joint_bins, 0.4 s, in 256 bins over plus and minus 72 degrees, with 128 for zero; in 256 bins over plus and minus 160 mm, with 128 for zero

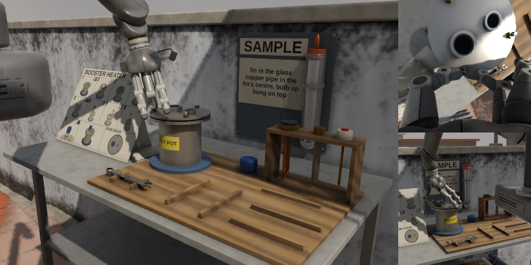R joints -65 56 -45 92 18 54 121, 592 280 180, 13 -18 -98, -57 -82 8, 5, tips 0 -17 159, 30 112 166, 0 12 160, -30 112 167. Torso joints 905. Base. Camera -30 -565 385, 67 70 -26, 72 -69 0

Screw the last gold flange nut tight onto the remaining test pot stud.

123 133 117 129 146 135 171 0 128 131 126 128 125 130 128 126 127 128 128 128 128 128 128 128
